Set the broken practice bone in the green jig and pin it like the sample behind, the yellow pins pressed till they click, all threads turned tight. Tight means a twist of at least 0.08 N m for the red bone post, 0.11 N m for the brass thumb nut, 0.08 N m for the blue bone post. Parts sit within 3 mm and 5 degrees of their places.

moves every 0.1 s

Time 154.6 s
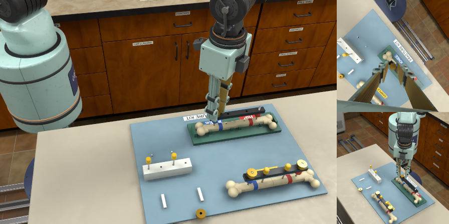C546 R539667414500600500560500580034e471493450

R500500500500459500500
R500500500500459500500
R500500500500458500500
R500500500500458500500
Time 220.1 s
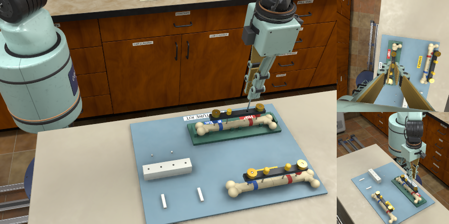C546 R564651418501600504520504402012e477496454

R500504500
R500505500
R500505500
R500505500
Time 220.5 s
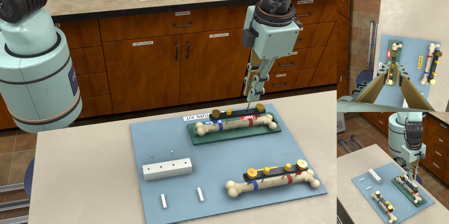C546 R564653418500600504520504402012e478497453

R500505500
R500506500
R500506500
R500505500
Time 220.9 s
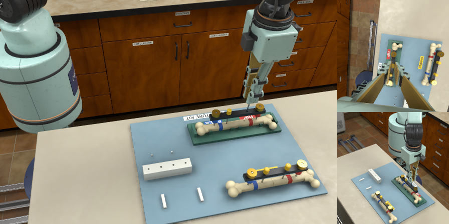C546 R564656418500600504520504402012e479498453

R500505500
R500505500
R500505501
R500505501
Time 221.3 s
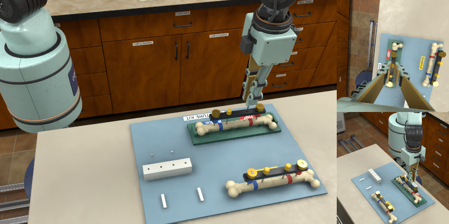C546 R564658418500600504520504402012e480498453

R500506500
R500506500
R500506500
R500505500
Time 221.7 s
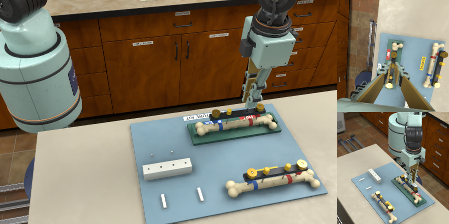C546 R564660418500600504520504402012e481500452

R500506500
R500506501
R500506501
R500505500
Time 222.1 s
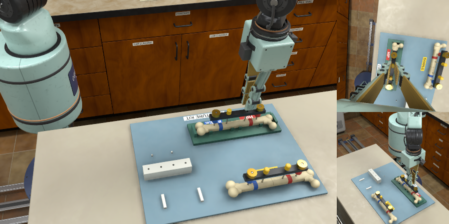C546 R564663419500600504520504402012e482501452

R500505500
R500505500
R500503500
hold
hold
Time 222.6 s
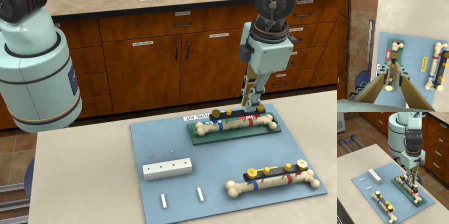C546 R564664419500600504520504402012e483501451

R500503500
R500506501
R500508501
R500508501499500500500
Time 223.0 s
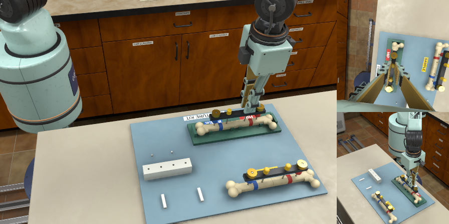C546 R564666419500600504520503402012e484502451

R500507501
R500509501
R500510500500500500500
R500511500
